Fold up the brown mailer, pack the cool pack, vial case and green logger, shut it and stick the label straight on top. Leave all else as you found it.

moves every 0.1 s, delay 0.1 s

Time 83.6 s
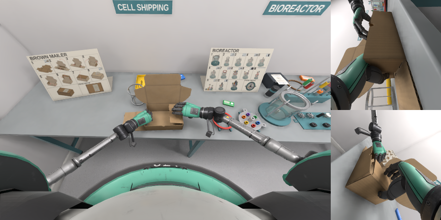C555 R522639339454575548414450496057t514509625i521580626m504581625r488576622l473578609e604583254 L474651345502556583404525486000t510463624i517453624m506454563r490457556l478459551e407592241 E500554

hold
R499502503
hold
hold
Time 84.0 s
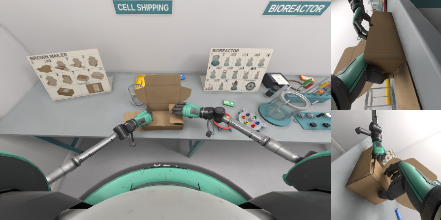C555 R522640339454575548414450496057t514509625i521580626m504581625r488576622l473578609e604583254 L475652345502557582404525486000t509463624i517453624m506454563r490457556l478459551e406592242 E500554

L496518502
L496519500
L496519499
L496519497502500501500
L497519495
L497518495
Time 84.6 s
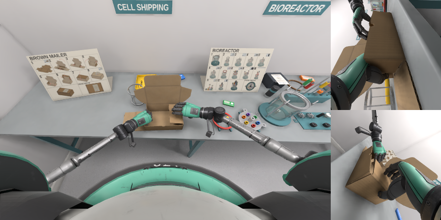C556 R522640339454575548414450496057t514509625i522580626m504581625r488576622l473578609e604583254 L474652344502559581404524485000t508462624i517452624m506454562r490457556l478459551e406592242 E500554

L497518495
hold
hold
R499502501500500495500t501509500i499496500m500498500 L498517495
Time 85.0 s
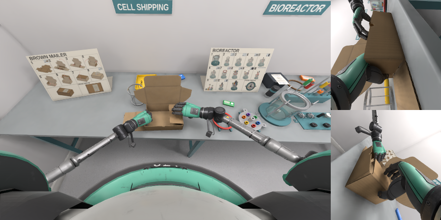C556 R522640339454575548414450496057t515509625i522581626m504581625r488576622l473578609e604583254 L474652343502559580404524485000t508462624i517452624m506454562r490457556l478459551e405591241 E500554

R498504501500500490500e505492506 L498517494
R498505501501501488500r500499500e506489509
R498506500501501488500t501508499i500496499m500499500l500499500 L498517493
R498509500501501487500t501508499i500495499m500498500r500498500l500498500
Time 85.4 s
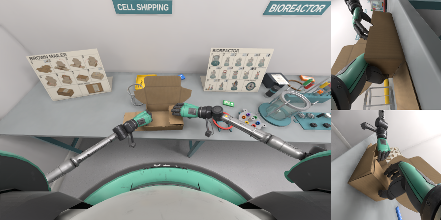C556 R522641339465580549407462496051t514513625i521579626m504579625r488576622l473578609e606580256 L474653343502560580404524485000t508462624i517452624m506454562r490457556l478459551e405591241 E500554

R499512501502500487500t502509499i500494499m500497500r500497500l500497500 L498517492
R500513501502500489500t502506500
R501513502502501492500t502506500i500495500m500497500r500497500l500497500
R502511502502501494500t501506500i500495500r500497500
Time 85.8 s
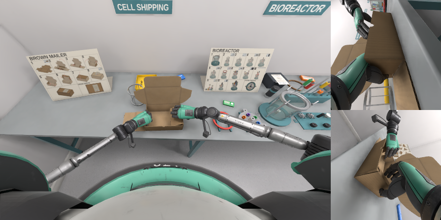C556 R523646339480583552402479496043t514518624i520576625m504576625r488573621l473575609e608574263 L474653343502560580404524484000t508462624i517452624m507455562r490457556l478459551e405591241 E500554

R503509502502500495500m500497500l500497500
R503508502502500496500t500505499i501495500m500497500r500497500l500497500
R503507502503501497500t500505499m500497500r500497500l500497500
R503506502503501498500t500505500i500494500m500497500l500497500
